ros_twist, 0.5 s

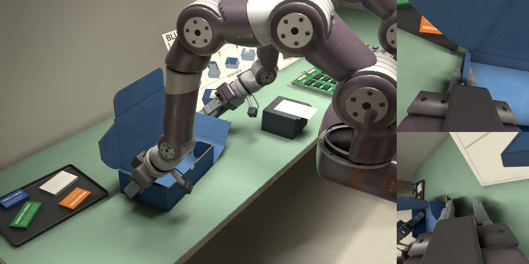R 547 -118 56, 61 46 -64, 2 -82 -57, 45. L 538 246 27, 59 2 -80, 2 -100 -1, 13. Base. Camera -30 865 701, 44 -73 -52, -85 -52 0

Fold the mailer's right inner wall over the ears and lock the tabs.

right_twist: {linear: {x: -0.003, y: 0.152, z: 0.054}, angular: {x: 0.31, y: 0.02, z: 0.00}}
right_gripper: {position: 0.045}
left_twist: {linear: {x: 0.000, y: 0.000, z: 0.000}, angular: {x: 0.00, y: 0.00, z: 0.00}}
left_gripper: {position: 0.004}
cmd_vel: {linear: {x: 0.000, y: 0.000}, angular: {z: 0.000}}
